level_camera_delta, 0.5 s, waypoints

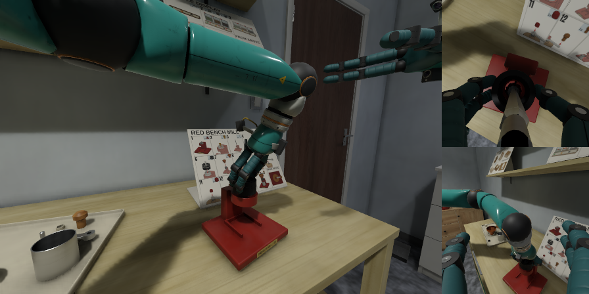R 228 -110 268, -98 7 20, 19 -6 98, 126, tips 0 -75 146, 12 74 147, -12 74 147. L 61 132 354, -33 90 27, 64 0 77, 50, tips 0 32 145, 12 -34 146, -12 -36 146. Base. Camera 275, 0 14 99, 100 0 0

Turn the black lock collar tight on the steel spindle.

R500500500 L500501497499600499485t500482495i500515497m500517497 B500500500
